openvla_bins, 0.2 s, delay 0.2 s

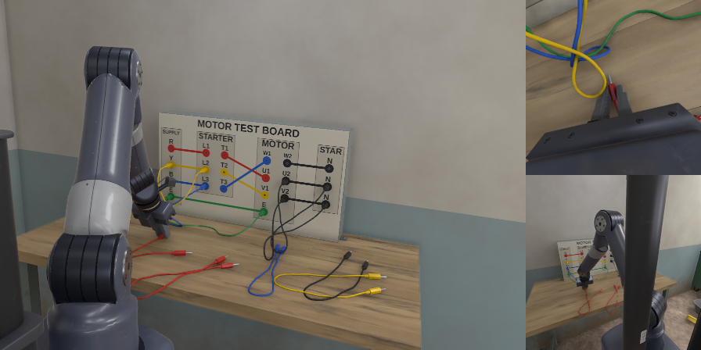R -291 168 1231, 13 73 67, 93 15 -35, 15. Base. Camera 503, 5 -97 -25

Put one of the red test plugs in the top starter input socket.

128 126 126 128 128 128 0 128 128 128
